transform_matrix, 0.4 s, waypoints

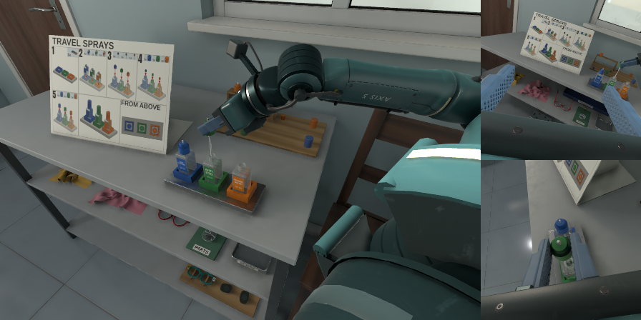R 440 -277 182, 73 30 -62, 38 -92 0, 24. L 342 312 283, 71 -70 -7, -70 -71 3, 110. Base. Head -41 40. Camera 93 -56 431, 57 -50 -64, -66 -75 0
right matrix: 0.570 0.380 0.728 0.440 0.234 -0.925 0.300 -0.277 0.788 -0.001 -0.616 0.182; gripper: 0.024
left matrix: 0.072 -0.703 0.708 0.342 -0.026 -0.711 -0.703 0.312 0.997 0.032 -0.070 0.283; gripper: 0.110
base: 0.000 0.000 0.000
head: -0.721 0.699

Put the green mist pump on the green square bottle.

right matrix: 0.568 0.380 0.730 0.440 0.231 -0.925 0.302 -0.277 0.790 -0.003 -0.614 0.132; gripper: 0.000
